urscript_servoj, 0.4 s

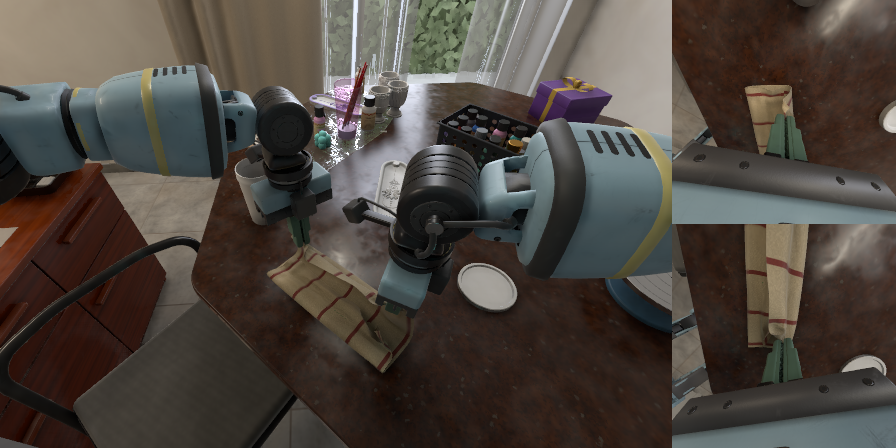R joints 128 18 -100 104 -87 77 7, 461 -17 77, 4 6 -100, 98 -21 2, 2. L joints 128 32 -103 90 100 -79 100, 555 151 77, -4 -6 -100, 70 -71 2, 2. Torso joints 347. Base. Head 12 45. Camera 214 17 470, 69 15 -71, 21 -98 0
servoj([2.2401, 0.3221, -1.7535, 1.8236, -1.5225, 1.3377, 0.1266]) # right
rq_move(251) # right
servoj([2.2419, 0.5515, -1.7982, 1.5627, 1.7501, -1.3804, 1.7525]) # left
rq_move(250) # left
set_torso([0.347])
set_base([0.000, 0.000, 0.0000])
set_head([0.2092, 0.7844])

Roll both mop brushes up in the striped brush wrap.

servoj([2.2102, 0.2109, -1.7639, 1.9035, -1.5548, 1.3598, -0.0500]) # right
rq_move(246) # right
servoj([2.2327, 0.7075, -1.8227, 1.8486, 1.6388, -1.3632, 1.5278]) # left
rq_move(245) # left
set_base([0.000, 0.000, -0.0001])
set_head([0.2069, 0.7843])
